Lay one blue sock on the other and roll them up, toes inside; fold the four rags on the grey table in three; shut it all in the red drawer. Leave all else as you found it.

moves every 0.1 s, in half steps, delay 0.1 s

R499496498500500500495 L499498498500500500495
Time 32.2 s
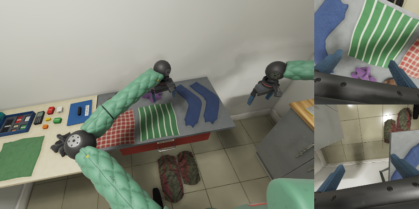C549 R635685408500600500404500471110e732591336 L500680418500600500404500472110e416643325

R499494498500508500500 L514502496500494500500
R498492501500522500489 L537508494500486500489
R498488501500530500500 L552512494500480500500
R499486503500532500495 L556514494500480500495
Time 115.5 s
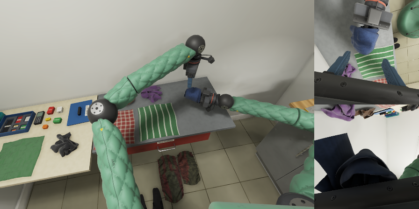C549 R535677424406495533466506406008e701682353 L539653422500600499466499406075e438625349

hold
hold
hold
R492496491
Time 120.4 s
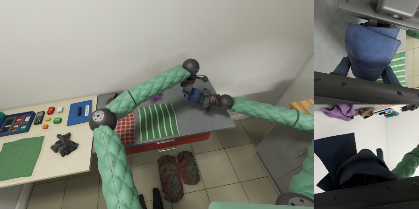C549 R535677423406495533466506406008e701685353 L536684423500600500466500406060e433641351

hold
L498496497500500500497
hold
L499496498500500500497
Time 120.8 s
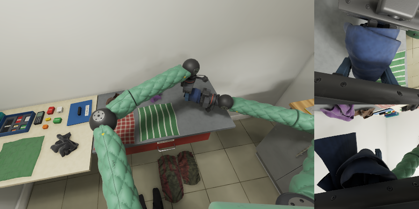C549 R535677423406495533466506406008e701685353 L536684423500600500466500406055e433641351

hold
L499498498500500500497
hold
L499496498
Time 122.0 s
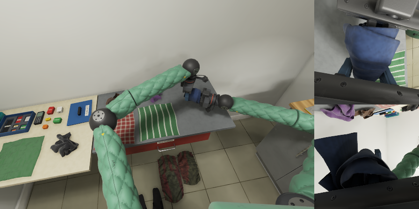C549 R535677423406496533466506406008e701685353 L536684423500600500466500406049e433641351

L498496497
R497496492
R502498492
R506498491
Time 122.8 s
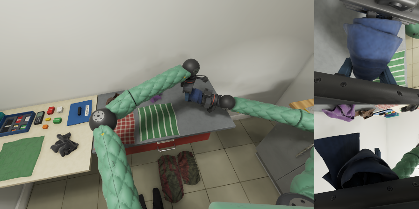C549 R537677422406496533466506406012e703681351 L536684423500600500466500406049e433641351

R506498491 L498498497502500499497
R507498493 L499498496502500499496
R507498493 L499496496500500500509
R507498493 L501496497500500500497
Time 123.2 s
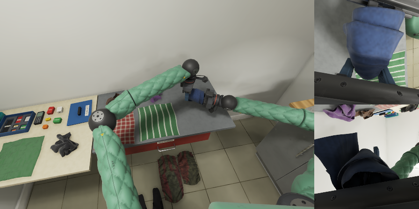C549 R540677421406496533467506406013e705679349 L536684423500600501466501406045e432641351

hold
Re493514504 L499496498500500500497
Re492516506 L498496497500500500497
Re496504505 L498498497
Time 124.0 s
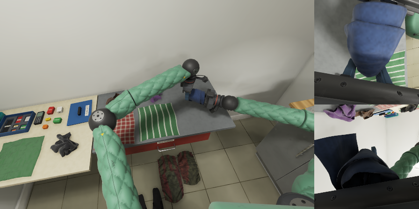C549 R540677421406496533467506406013e706679348 L536684423500600500466500406037e433641351

Re494500506
Re494500506 L499496498500500500497
Re497494507
L499498498500500500497
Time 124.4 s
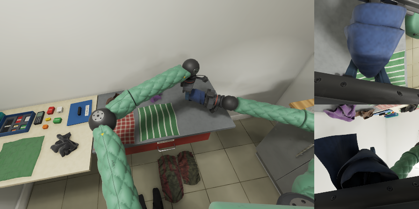C549 R541677421406496533467507406013e706679348 L536684423500600500467500406031e433641351

hold
L499494496500500500497
L499496496
L498498497502500499497
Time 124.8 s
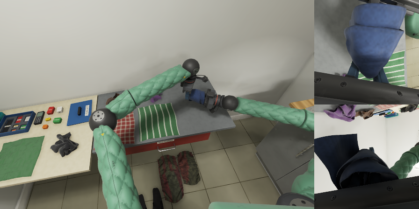C549 R541677421406496533467506406013e706679348 L536684423500600500467500406026e433641351

L498498497
L499496496500500500497
hold
L501496497500500500497
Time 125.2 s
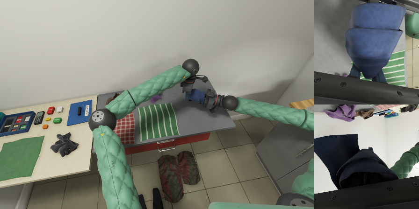C549 R541677421406496533467506406013e706679348 L536684423500600500467500406020e432641351

hold
L498498497500500500497
hold
L498498497500500500497
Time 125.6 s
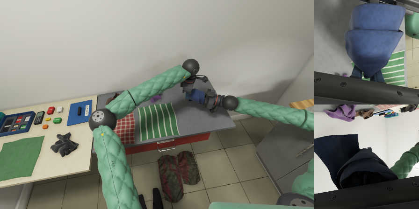C549 R541677421406496533467506406013e706679348 L536684423500600500467500406015e433641351

R498496497 L501496497
L501496497500500500497
hold
hold
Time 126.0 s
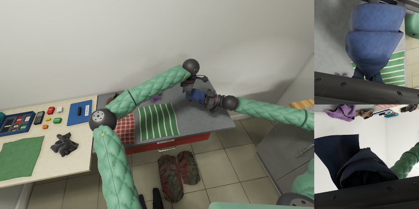C549 R541677421406496533467506406013e706679348 L536684423500600500467500406010e433641351

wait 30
L501498497502500499506
L501498497502500499522
L499496496500500500500
L501496494
hold
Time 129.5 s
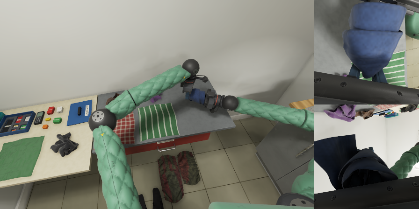C549 R541677421406496533467506406013e706679348 L536684423500600500467500406032e433642351

hold
L501496497
hold
L502496496
L502498496
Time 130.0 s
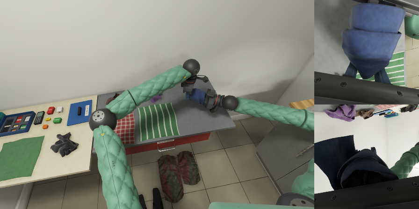C549 R541677421406496533467506406013e706679348 L537684423500600500467500406032e433641351

hold
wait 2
L499496498500500500490
L501496497500500500490
L501496497500500500490
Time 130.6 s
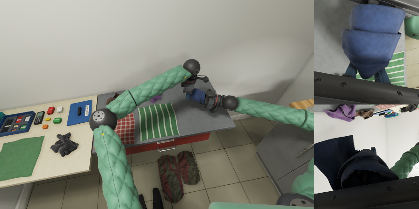C549 R541677421406496533467506406013e706679348 L537684422500600500467500406032e433641351

L499496498500500500490
L499498496500500500490
L499498496500500500492
L501496497502500499494
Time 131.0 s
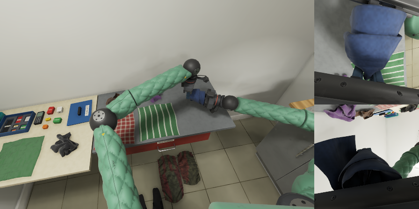C549 R541677421406496533467506406013e706679348 L537684422500600500467500406013e433641351

L501496497502500499495
hold
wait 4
R499498496
R503498493
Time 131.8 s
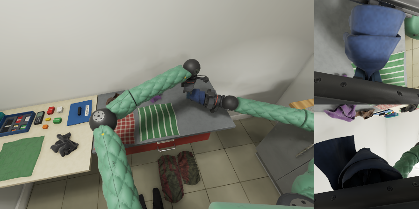C549 R541677421406496533467506406012e706679348 L537684422500600501467501406007e433641351

R506498494
R506498494
R506498494 L496498498500500500500
R506498494
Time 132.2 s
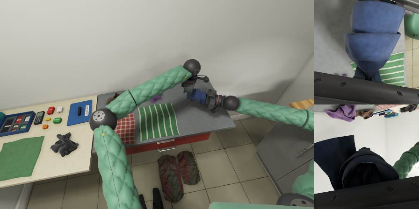C549 R542677420406496533467507406013e707678347 L538684422500600501467501406007e433641351

R507496493
R507496493
R507496493
R506498494
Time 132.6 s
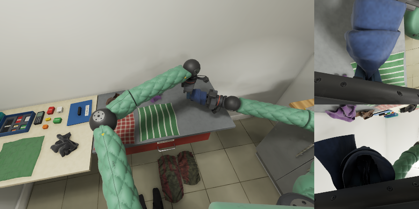C549 R544677420406496533467506406013e708677346 L537684422500600500467500406007e433642351

R504498495
hold
hold
hold
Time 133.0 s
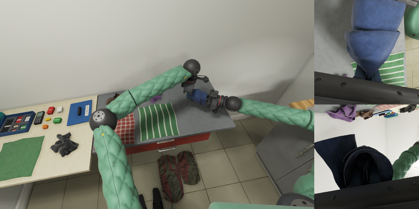C549 R545677419406496533467506406013e709676345 L537684422500600500467500406007e433642351

L499496498
L499496498500500500515
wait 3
L499496496500500500522
hold
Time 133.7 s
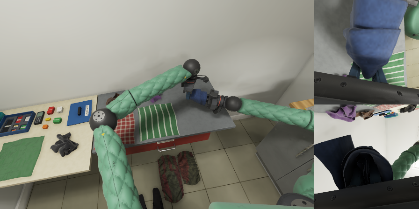C549 R545677419406496533467506406013e709676345 L537684422500600500467500406022e433642351

L501496497
hold
L502498496
L507498496
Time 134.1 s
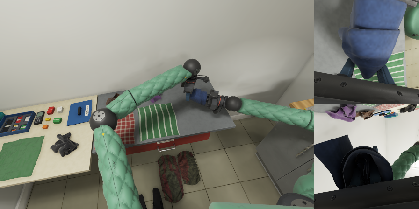C549 R545677419406496533467506406013e709676345 L537684422500600500467500406044e433641351

L512498492
L515496490
L513496491
L507496496
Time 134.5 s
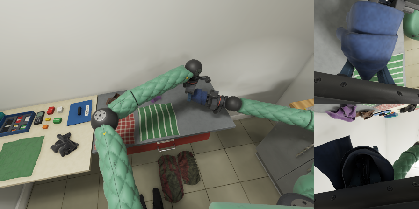C549 R545677419406496533467506406013e709676345 L540684421500600500467500406044e435641352

hold
hold
hold
L501496497500500500490
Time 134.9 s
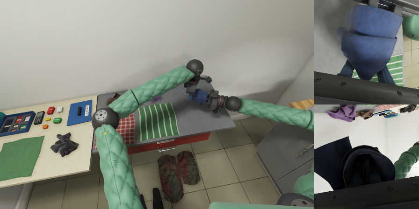C549 R545677419406496533467506406013e709676345 L541684421500600500467500406044e435641352

L501496497500500500490
L498498497500500500490
L499498496502500499490
L499496496502500499490
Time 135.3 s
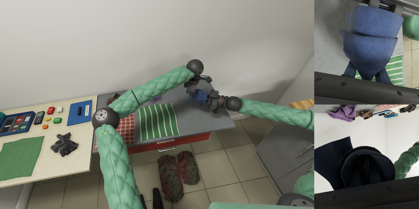C549 R545677419406496533467506406013e709676345 L541684421500600500467500406033e436641352

L499496496500500500490
L501496497500500500490
L501498497500502500492
L499498496500502500492
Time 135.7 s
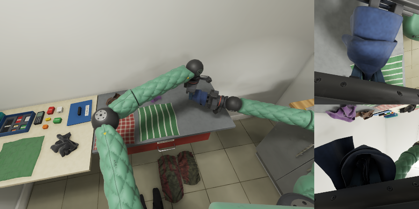C549 R545677419406496533467506406012e709676344 L541684421500600500467500406016e435641352

L499498496500500500494
L501496497500500500494
L501496497500500500495
hold
hold
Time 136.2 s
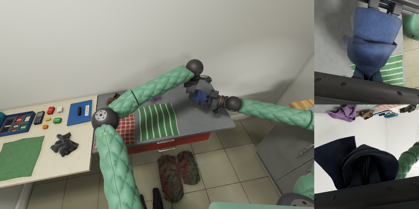C549 R545677419406496533467506406012e709676344 L541684421500600500467500406011e435641352

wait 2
R499496496
R504496495
R507496493
R507498493
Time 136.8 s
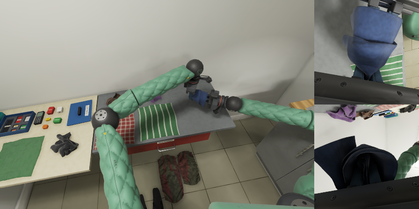C549 R546677419406496533467506406012e710675344 L541684421500600500467500406010e435641352

R507498493
R510498493
R510498493
R509496492 L498498497
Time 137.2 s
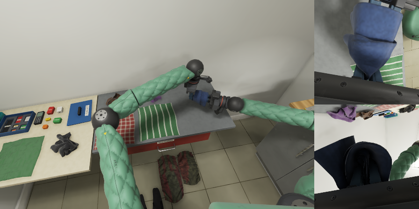C549 R548677418406496533467506406012e711674342 L541684421500600500467500406010e436641352

R510496493
R510498493
R510498493
R507498493
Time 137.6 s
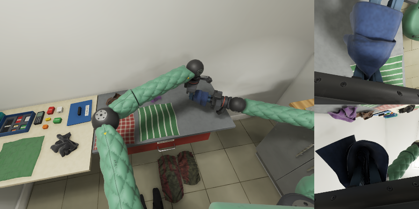C549 R550678417406496533467506406013e713673340 L541684421500600500467500406010e435641352

R503498493
R499498496
hold
hold
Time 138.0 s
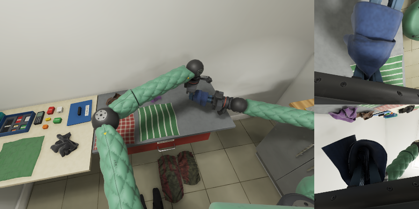C549 R551678417406496533467506406013e714672339 L541684421500600500467500406010e435641352

hold
hold
R501496497
R502498499
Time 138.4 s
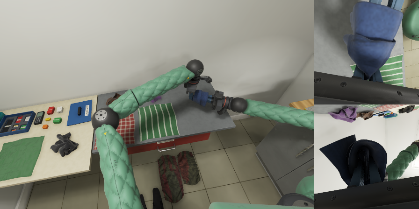C549 R551678417406496533467506406013e714672339 L541684421500600500467500406010e435641352

hold
hold
hold
hold
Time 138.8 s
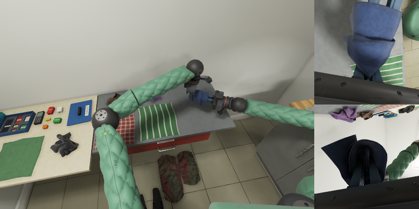C549 R552678417406496533467506406013e714672339 L541684421500600500467500406010e435641352

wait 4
R508496494
R518498491
R519496489
R519498489
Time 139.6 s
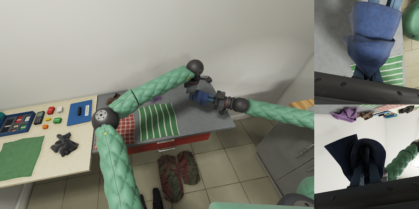C549 R555678416406496533467507406013e715670337 L541684421500600500467500406010e435641352

R517498489
R518498491
R519498489
R519498489
